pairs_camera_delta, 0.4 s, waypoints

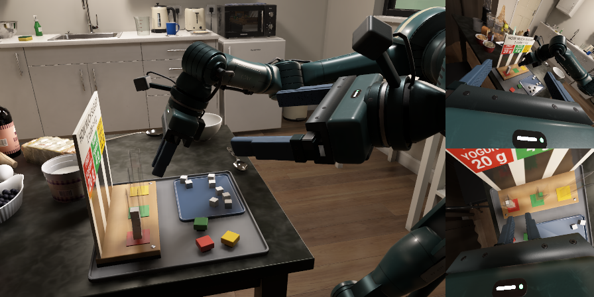R -120 33 656, -43 86 29, -19 -39 90, 23. L 53 -34 414, -80 -1 60, 51 -53 68, 110. Base. Camera 454, -2 -91 -40

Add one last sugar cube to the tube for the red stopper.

R: position x=+90 y=-13 z=+135 rotation rx=+0.1 ry=+2.1 rz=+0.1 | L: position x=+0 y=+0 z=+0 rotation rx=+0.0 ry=+0.0 rz=+0.0
